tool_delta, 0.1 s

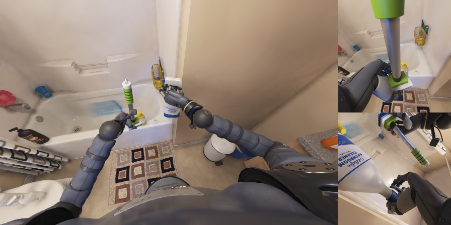R 16 377 422, -4 1 100, -100 0 -4, 46, tips 16 17 124, 25 76 125, 8 80 125, -10 43 56, -22 42 51. L -206 552 324, 30 93 21, 58 0 -82, 48, tips 15 -14 124, 20 -78 125, 3 -77 125, -12 -77 122, -28 -89 109. Base. Head -10 54. Camera 1511, 0 81 58, 100 0 0

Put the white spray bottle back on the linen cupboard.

R498499498500500500485t499526494i499487497m500486497r500499499l501499500 L500502498500500500485t503464490i501522495m501511497r499503499l500500500 B500500451
